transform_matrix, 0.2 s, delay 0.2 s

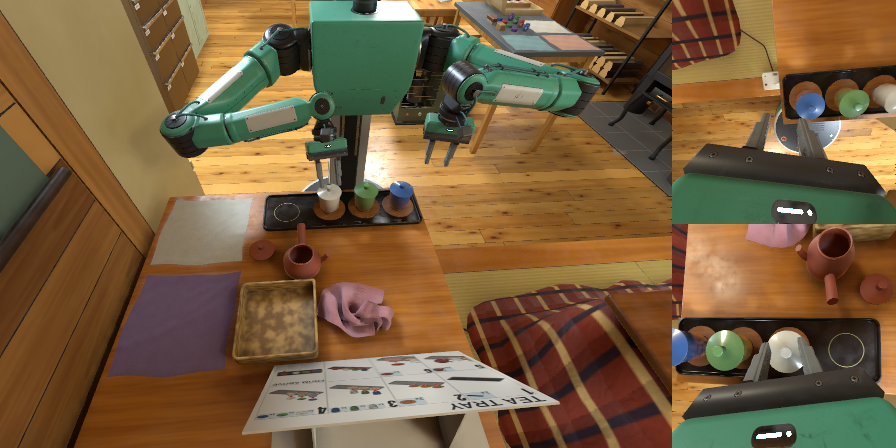R 440 -127 129, 46 8 -88, 18 -98 0, 40. L 468 160 219, -1 0 -100, -26 -97 0, 40. Base. Camera 1104 -180 725, -64 7 -76, 8 100 2
right matrix: 0.867 0.180 0.465 0.440 0.160 -0.984 0.083 -0.127 0.472 0.002 -0.882 0.129; gripper: 0.040
left matrix: 0.966 -0.259 -0.006 0.468 -0.259 -0.966 0.001 0.160 -0.006 0.000 -1.000 0.219; gripper: 0.040
base: 0.000 0.000 0.000

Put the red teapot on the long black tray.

right matrix: 0.901 0.230 0.367 0.466 0.216 -0.973 0.081 -0.136 0.376 0.006 -0.927 0.160; gripper: 0.050
left matrix: 0.966 -0.259 -0.006 0.468 -0.259 -0.966 0.002 0.160 -0.006 0.000 -1.000 0.219
